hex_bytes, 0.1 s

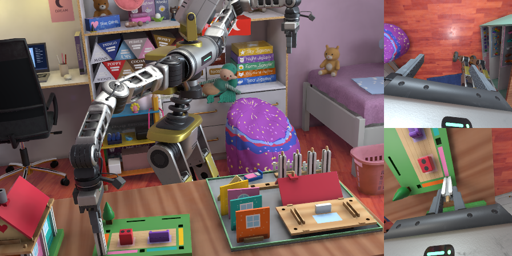R -300 691 1086, 3 100 0, 3 0 -100, 22. L 423 458 2095, 0 100 0, -37 0 -93, 110. Base. Camera 1608, -2 36 93, 100 6 0

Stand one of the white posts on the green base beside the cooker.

7FF800826800800800FFF800800800800800800000800800800
